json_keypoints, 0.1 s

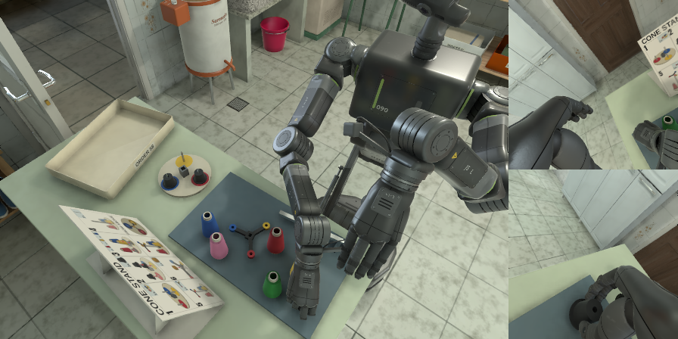R 642 29 42, 0 0 -100, 91 42 0, 29, tips 15 23 125, 24 66 126, 6 67 126, -10 40 65, -21 39 59. L 603 73 380, 0 0 -100, -100 0 0, 96, tips 15 12 123, 21 -106 124, 4 -106 125, -13 -107 122, -28 -104 102. Camera 938 78 941, -51 -36 -78, -56 83 -1
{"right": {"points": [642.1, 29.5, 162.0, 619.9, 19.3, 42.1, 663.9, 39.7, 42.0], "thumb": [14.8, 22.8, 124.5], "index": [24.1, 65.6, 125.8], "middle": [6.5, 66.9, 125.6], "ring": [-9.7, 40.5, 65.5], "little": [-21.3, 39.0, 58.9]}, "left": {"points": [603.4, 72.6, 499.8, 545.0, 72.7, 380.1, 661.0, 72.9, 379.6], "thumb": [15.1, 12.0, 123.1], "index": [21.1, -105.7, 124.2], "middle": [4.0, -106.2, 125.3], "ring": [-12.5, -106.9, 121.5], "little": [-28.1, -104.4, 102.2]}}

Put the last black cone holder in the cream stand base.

{"right": {"points": [642.5, 27.9, 195.7, 627.8, 21.2, 75.7, 657.2, 34.8, 75.7], "thumb": [17.8, 45.8, 118.5], "index": [22.1, 55.6, 122.8], "middle": [5.5, 56.9, 121.6], "ring": [-9.7, 40.4, 62.9], "little": [-20.3, 38.7, 56.3]}, "left": {"points": [603.4, 72.5, 500.0, 544.9, 72.6, 380.2, 660.9, 72.8, 379.7]}}
